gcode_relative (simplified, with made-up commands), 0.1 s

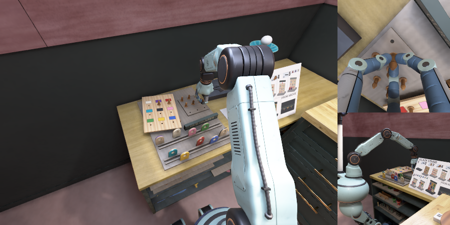R 555 -254 79, 3 -10 -99, -29 95 -10, 7, tips 0 -12 146, 10 6 147, -10 6 146. Base. Camera 45 179 697, 61 -25 -75, -38 -92 0

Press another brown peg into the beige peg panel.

G91 G1 X7.4 Y23.1 Z4.7 A0.5 B0.2 C0.1 S0.0
